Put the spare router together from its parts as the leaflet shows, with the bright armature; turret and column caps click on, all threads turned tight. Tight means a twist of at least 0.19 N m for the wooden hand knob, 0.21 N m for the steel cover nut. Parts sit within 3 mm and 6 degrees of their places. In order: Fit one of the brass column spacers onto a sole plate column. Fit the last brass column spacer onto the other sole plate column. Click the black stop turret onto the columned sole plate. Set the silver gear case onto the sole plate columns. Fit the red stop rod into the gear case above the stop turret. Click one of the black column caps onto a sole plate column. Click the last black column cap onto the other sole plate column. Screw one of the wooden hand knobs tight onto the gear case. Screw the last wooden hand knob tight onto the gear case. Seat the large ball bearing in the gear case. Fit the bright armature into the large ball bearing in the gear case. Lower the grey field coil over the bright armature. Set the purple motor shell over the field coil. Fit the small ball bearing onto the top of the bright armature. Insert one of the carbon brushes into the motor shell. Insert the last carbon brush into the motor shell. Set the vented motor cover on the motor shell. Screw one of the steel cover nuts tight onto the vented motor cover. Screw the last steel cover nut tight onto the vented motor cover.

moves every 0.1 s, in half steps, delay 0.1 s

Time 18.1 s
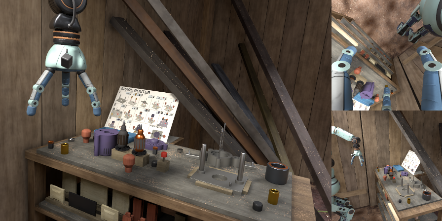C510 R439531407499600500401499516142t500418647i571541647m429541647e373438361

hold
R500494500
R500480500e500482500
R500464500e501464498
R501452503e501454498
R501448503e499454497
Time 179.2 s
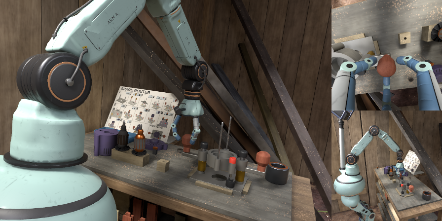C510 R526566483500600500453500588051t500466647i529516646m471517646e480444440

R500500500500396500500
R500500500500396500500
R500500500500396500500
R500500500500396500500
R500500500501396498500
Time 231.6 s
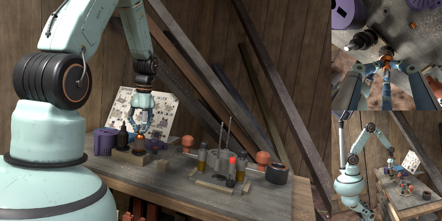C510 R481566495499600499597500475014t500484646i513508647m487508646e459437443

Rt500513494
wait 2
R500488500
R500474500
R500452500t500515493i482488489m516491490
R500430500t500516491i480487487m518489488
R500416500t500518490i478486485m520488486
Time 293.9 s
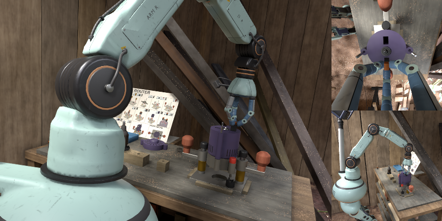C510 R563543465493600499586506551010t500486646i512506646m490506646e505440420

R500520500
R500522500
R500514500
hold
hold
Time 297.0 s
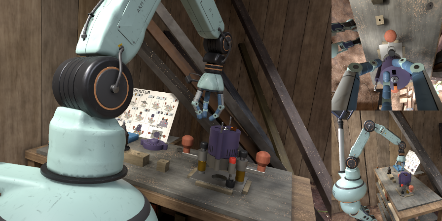C510 R533542474495600499590505543028t500478647i520511646m481511647e489432419

R400516530500508500500
R399516532500508500500
R399516532500508500500
R400518530499508502500
R399518532499508502500
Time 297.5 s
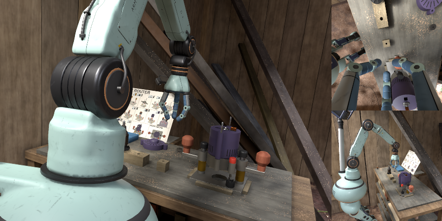C510 R508546481496600499593504537029t500478647i520511646m481511647e481430420

R401516532502508501500
R401516532502508501500
R400516530500508500500
R400516530500508500500
R399516532500508500500
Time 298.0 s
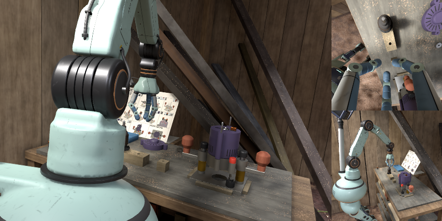C510 R481551489497600499595503530029t500478647i520511646m481511647e473431424

R399516532502506501500
R399518532502506501500
R399516532500508500500
R400516530499508502500
R400516530499508502500
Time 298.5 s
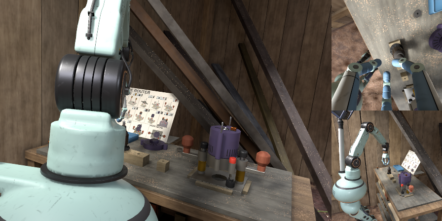C510 R453555497498600499597502523029t500478647i520511646m481511647e463435431

R399516532502508501500
R399518532502508501500
R400518530500508500500
R401516531500508500500
R399516532502508501500
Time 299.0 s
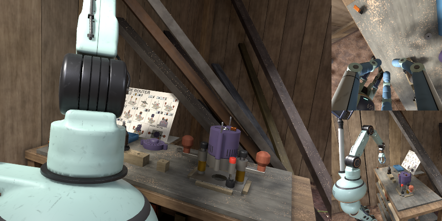C510 R426560505499600499599501516029t500478647i520511646m481511647e451443440

R400518530502508501500
R402522529500508500500
R402526529500508500500
R407538529500508500500
R415552526500506500500
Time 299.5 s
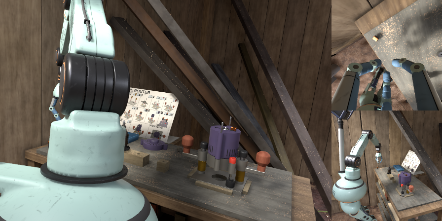C510 R396567513500600499600500507029t500478647i520511646m481511647e433460449

R431564521502506501500
R455570513502506501500
R477560506502506501500
R492542503
R499524502
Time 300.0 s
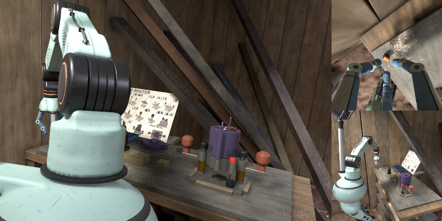C510 R385582516500600499600500502029t500478647i520511646m481511647e425473454

R502510501
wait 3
R500500500
hold
hold
R500506500
R498514499
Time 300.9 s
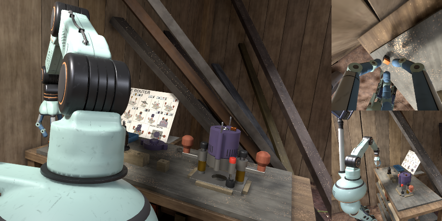C510 R385584516500600499600500502029t500478647i520511646m481511647e425475455

R498522499500502500500
R498528499501504498500
R500526500
R500516500500502500500
R500508500
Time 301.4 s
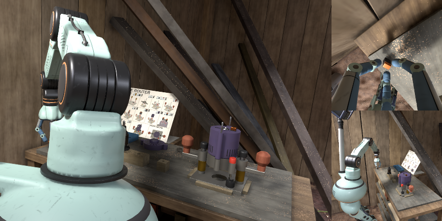C510 R385590516501600500600499500029t500478647i520511646m481511647e424479456

hold
hold
Rt500505500i496498500m504497500
hold
Rt500506500i496498500m504497500
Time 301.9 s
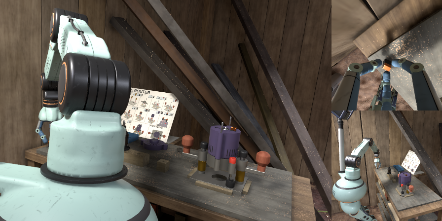C510 R385591516500600499600500500024t500480647i518510646m483510647e424479456

Rt500505500i496498500m505497500
Rt500505500i496498500m505498500
Rt500505500i496497500m505498500
Rt500506500i496497500m505497500
Rt500503498i497498498m504497497
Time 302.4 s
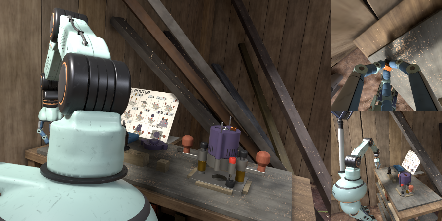C510 R385591516500600499600500500011t500488647i513507647m488507648e424479456

Rt500506496i491496495m510494494
Rt500509494i486493491m514492490
Rm514493491
Ri487494493
Rm514494492
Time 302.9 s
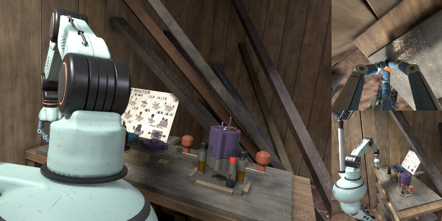C510 R385591516500600499600500500008t500490645i512506646m489505646e424479456

hold
Ri487495493
R500498500
R500488500
R503476499
R514456494500502500500
R530440490500506500500
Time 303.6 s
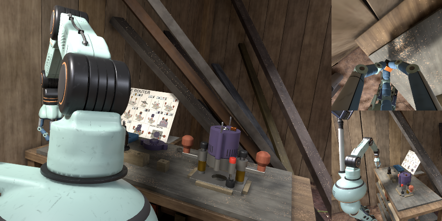C510 R386586516500600499600500499008t500490645i512506646m489505646e425475455

R556436483500508500500
R577442476500506500500
R589452471500506500500
R593460471498508499500
R596468470498508499500
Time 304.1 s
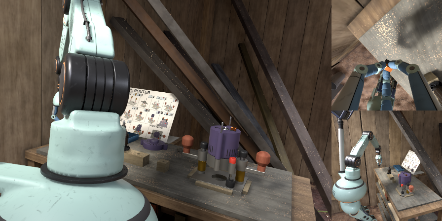C510 R404572510500600500600500493008t500490645i512506646m489505646e435459450

R596472470498508499500i486496493m515495492
R599472469500508500500
R599470469500508500500
R597470468498508499500
R596472470499508497500
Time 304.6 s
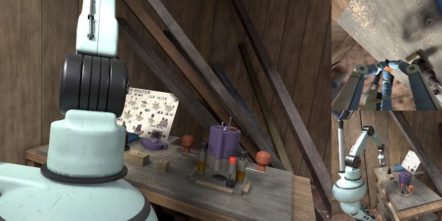C510 R430564502499600500599501486008t500490645i512507646m489506646e450445441

R598472471499508497500
R599472469498508499500
R597472468498508499500
R597472468498508499500
R599472469499508497500
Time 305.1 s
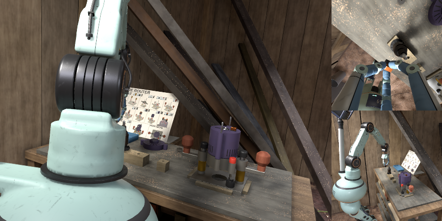C510 R457557494499600500598501478008t500490645i512507646m489506646e462436432

R599472469501506498500t500506497m515495492
R599472469500506500500
R599472469498508499500
R596472470499508497500
R599472469499508497500
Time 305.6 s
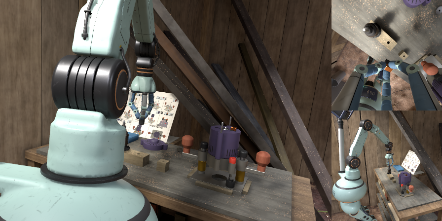C510 R484549486499600500596501471008t500490645i512507646m489506646e471430422

R599472469498508499500
R596472470498508499500
R599472469499508497500
R599472469499508497500
R599472469498508499500
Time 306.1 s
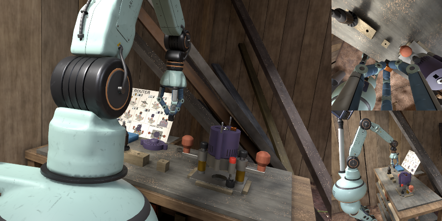C510 R510541478499600500593501464008t500490645i512507646m489506646e478428416

R597472468498508499500
R599474469500508500500i485495492m516496491
R599476469501508498500
R594484469499506497500
R586492472498506499500
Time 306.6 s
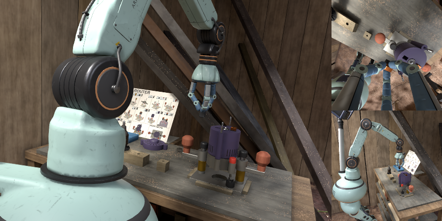C510 R539534470499600500590501457008t500490645i512507646m489506646e488429414

R565510479498506499500
R540524487
R518528496501502498500
R504526500
R500516500t500505498i486496493
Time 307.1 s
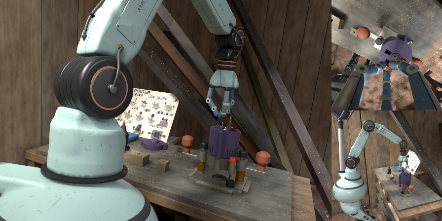C510 R549538467499600500589501454008t500490645i512507646m489506646e494432416

hold
hold
Ri485496492
hold
hold
R500500509498500499500
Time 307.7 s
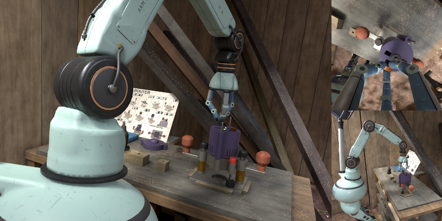C510 R549540467499600500589501454008t500490646i512507646m489506646e494433417

R497502519497500496500
R496504525497502496500
R496502525497502496500
R499504515
R499508506
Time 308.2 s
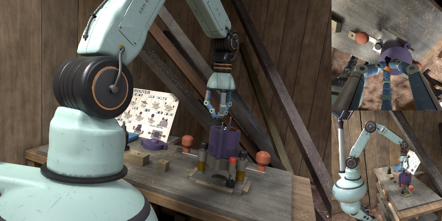C510 R549540472502600498589497454008t500490646i512507646m489506646e494434420

R500510500
R500510500
R500510500
R500510500t500504498
R500512500
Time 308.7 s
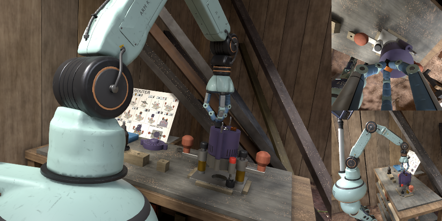C510 R549543472502600498589497454008t500490646i512507646m489506646e495435421

R500516500
R500520500
R500520500
R500514500m517496491
hold
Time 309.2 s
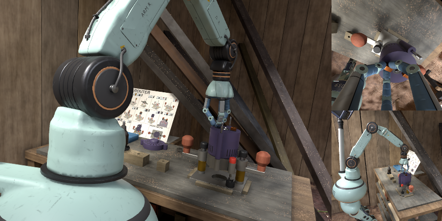C510 R549548472502600498589497454008t500490646i512507646m489506646e496436422

R500500500
Ri485496492
Rt500503499i489497495m512496494
Rt500501499i496499498m504499498
Rt500499500i501501500m499501500
Rt500497500i503502500m498502500
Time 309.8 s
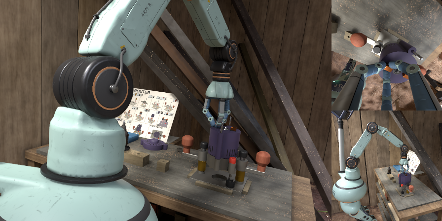C510 R549548472502600498589497454009t500489646i512507646m489506646e496436422

Rt500495500i503502500m497502500
Rt500496500
Rt500497500
Rt500497500m499501500
Rm499501500
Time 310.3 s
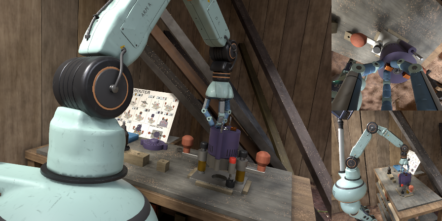C510 R549548472502600498589497454018t500484646i516510646m485509646e496436422

Rt500498501
Rm499500500
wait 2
R500488500
R499476502
R493470510500502500500
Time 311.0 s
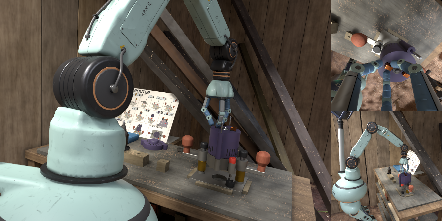C510 R549546472502600498589497454021t500481647i516510646m484509646e496436422

R485472521500504500500t500494500i506503501m495503500
R471488544500506500500t500482500i516509501m484509500
R457508563500506500500t500471500i525514500m475515500
R448526577500508500500t500465500i531517500m469518500
R443534581501510503500t500470500i528516500m472516500
